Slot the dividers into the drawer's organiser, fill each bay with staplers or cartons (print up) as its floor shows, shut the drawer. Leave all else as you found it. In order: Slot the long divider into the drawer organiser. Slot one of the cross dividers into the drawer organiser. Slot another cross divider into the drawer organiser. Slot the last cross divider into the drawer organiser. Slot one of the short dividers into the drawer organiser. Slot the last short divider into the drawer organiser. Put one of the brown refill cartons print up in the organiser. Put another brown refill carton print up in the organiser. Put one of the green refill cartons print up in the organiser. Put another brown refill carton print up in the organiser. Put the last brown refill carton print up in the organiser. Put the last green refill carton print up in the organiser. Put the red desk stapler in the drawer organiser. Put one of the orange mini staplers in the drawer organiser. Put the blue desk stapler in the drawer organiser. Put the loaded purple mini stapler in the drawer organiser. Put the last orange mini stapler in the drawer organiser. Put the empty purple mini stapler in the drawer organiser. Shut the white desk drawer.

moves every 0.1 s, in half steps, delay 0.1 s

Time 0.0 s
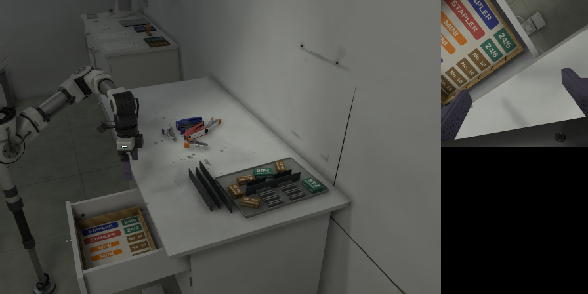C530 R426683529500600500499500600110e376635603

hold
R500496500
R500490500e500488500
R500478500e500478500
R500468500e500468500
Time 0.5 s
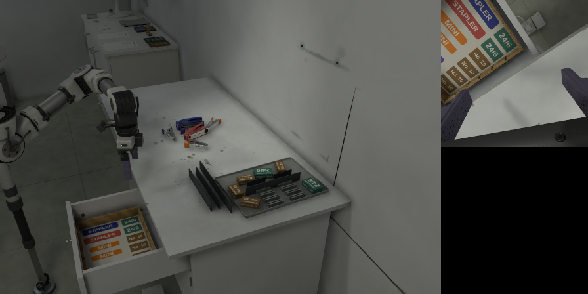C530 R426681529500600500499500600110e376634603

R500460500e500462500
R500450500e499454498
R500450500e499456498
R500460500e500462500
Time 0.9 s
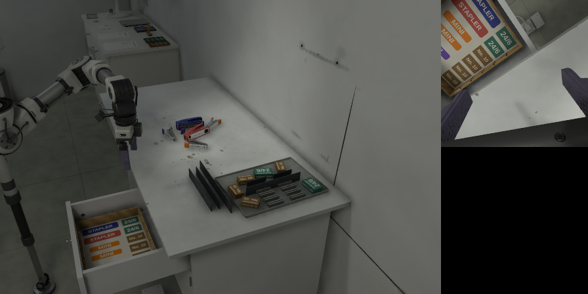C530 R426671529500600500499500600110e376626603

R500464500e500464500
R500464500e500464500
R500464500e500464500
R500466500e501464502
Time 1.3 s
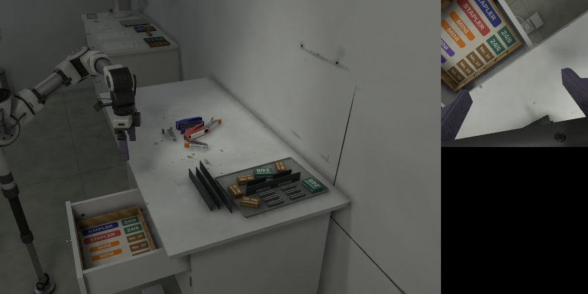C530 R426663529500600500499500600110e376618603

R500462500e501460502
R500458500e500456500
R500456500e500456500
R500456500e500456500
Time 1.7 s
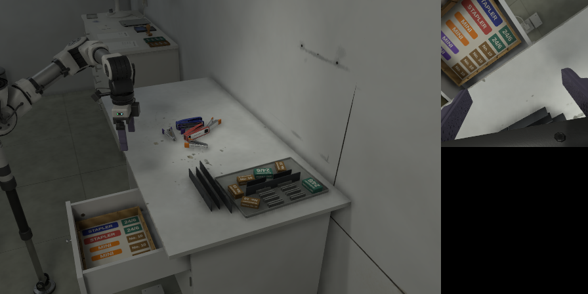C530 R426654529500600500499500600110e376609603

R500454500e500456500
R500456500e500456500
R500458500e500456500
R500458500e500456500
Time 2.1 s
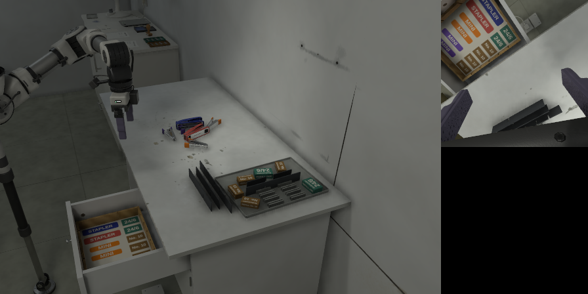C530 R426645529500600500499500600110e376599603

R500458500e500458500
R500458500e500458500
R500460500e500458500
R500466500e501460502
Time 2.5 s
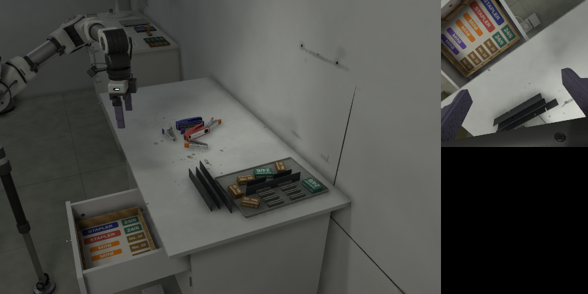C530 R426635529500600500499500600110e376590603

R500476500e501468502
R500488500
hold
R500498500
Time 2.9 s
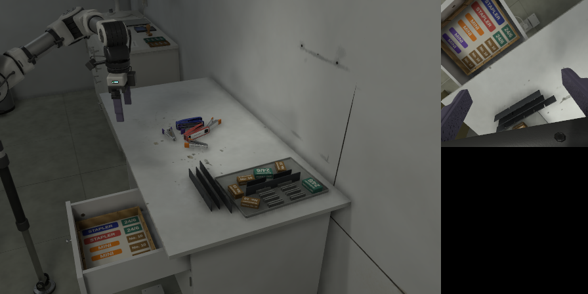C530 R426631529500600500499500600110e376583603

hold
hold
hold
R494476520502490495500
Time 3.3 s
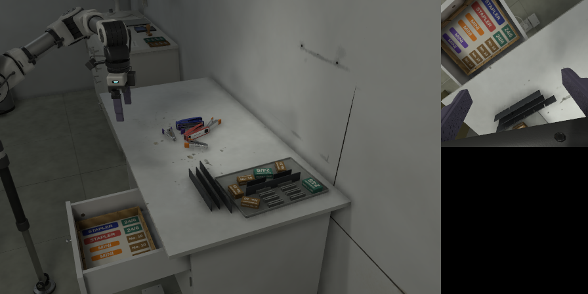C530 R426631529500600500499500600110e376583603

R486450542503478492500
R478426561503466488500
R474414573506460484500
R472408579506460484500
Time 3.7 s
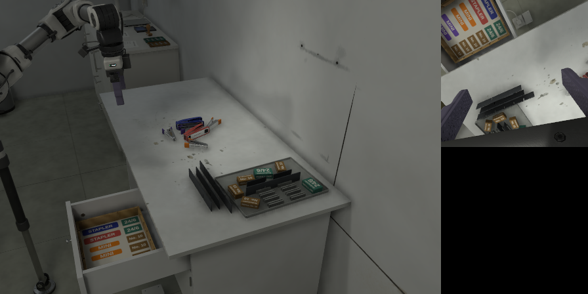C530 R423619539507600503480499598110e368578607

R472408579506458484500
R473410576506458484500e435476517
R473412574507460486500e450492516
R477426566506466489500e466500513
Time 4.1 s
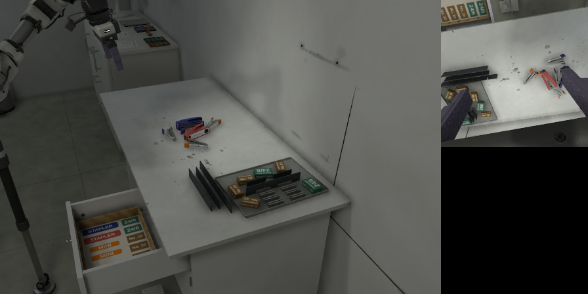C530 R417599555518598511451499587110e350570612

R483444550505474491500e483504510
R492470526502486495500e495506504
hold
R501500502
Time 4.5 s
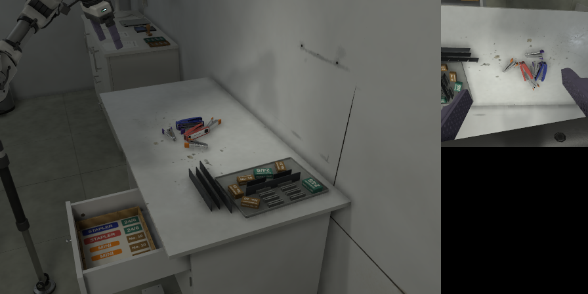C530 R414590564521596516438501578110e345571615

hold
hold
Re516512501
Re527524505
hold
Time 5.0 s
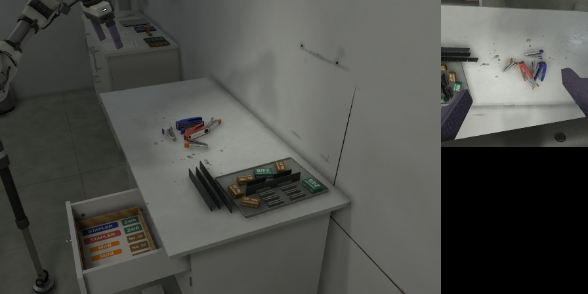C530 R414589564521596516438500578110e346572615

hold
hold
B502501499
B512506496
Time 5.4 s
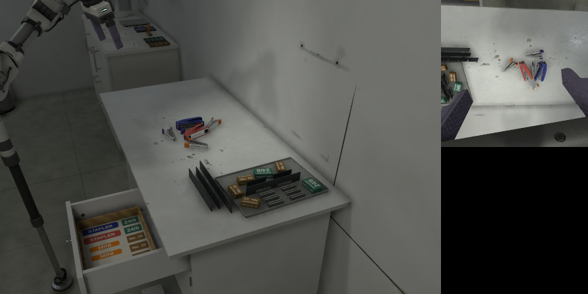C530 R414589564521596516438500578110e349574615

B527512492
B540518488
R507506501 B546520486
B546520486
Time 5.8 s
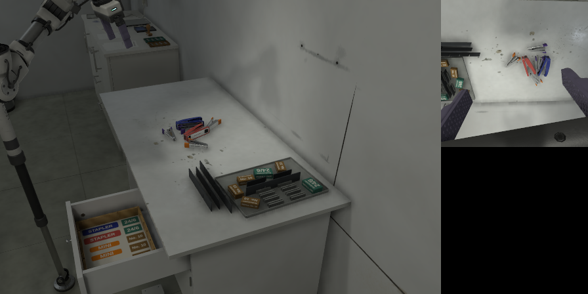C530 R424589566522596516439500580110e360574618

B538517488
B525511492
B510504496
hold
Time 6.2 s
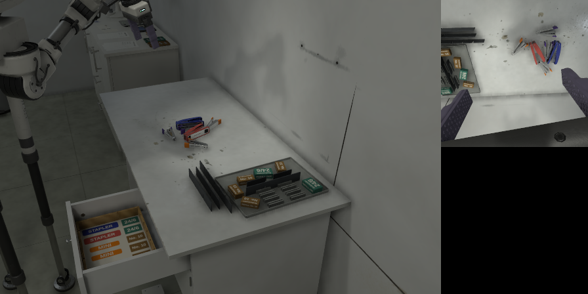C530 R442590567522596515442500582110e379574622

B499500500
B501501500
B503502499
B504502499
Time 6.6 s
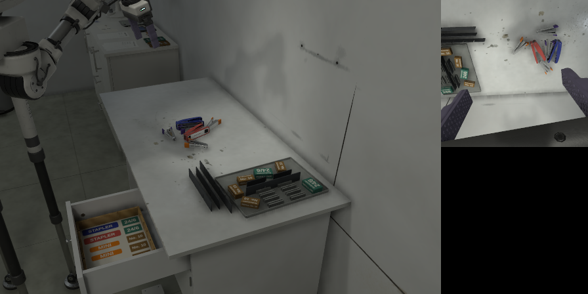C530 R442590567522596515442500582110e380574622

B505502499
B506502498
B506503498
B507503498
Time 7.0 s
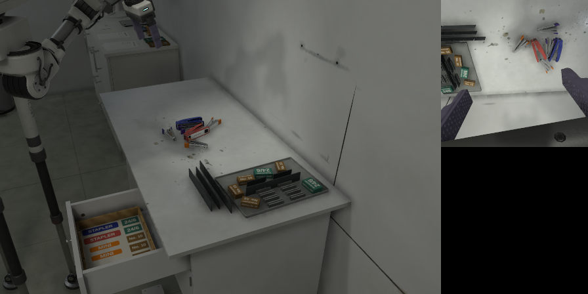C530 R444590567522596515443500582110e382574622

B507504498
B508504497
B509504497
B509504497
